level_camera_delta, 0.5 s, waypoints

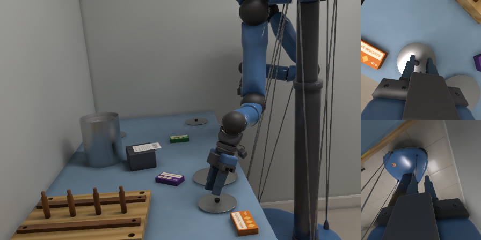R 327 477 1866, 0 100 0, 28 0 96, 21. L 64 520 1027, -37 91 -19, -45 0 89, 32. Base. Camera 574, -2 27 96, 100 8 0

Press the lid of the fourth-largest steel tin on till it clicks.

L506527494500500501500 B500500500
